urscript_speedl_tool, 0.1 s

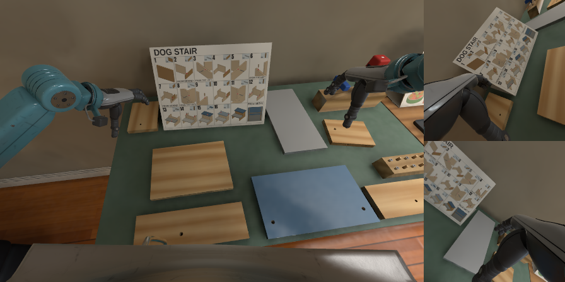R 330 322 327, 0 100 0, 1 0 100, 96, tips 15 -12 123, 21 106 124, 4 106 125. L -253 411 362, -3 100 4, -43 2 -90, 96, tips 15 27 114, 21 -119 115, 4 -120 116. Base. Camera 1368, 0 83 56, 100 0 0

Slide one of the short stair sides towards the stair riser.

speedl(in_tool([0.000, 0.000, 0.000, 0.00, 0.00, 0.00]), a=5) # right
rq_move(0) # right
set_thumb([0.000, 0.000, 0.000]) # right
set_index([0.000, 0.000, 0.000]) # right
set_middle([0.000, 0.000, 0.000]) # right
speedl(in_tool([-0.148, 0.010, 0.062, 0.03, -0.10, 0.66]), a=5) # left
rq_move(0) # left
set_thumb([0.000, -0.040, 0.024]) # left
set_index([0.000, 0.055, 0.027]) # left
set_middle([-0.010, 0.029, 0.010]) # left
set_base([0.000, 0.000, 0.00])
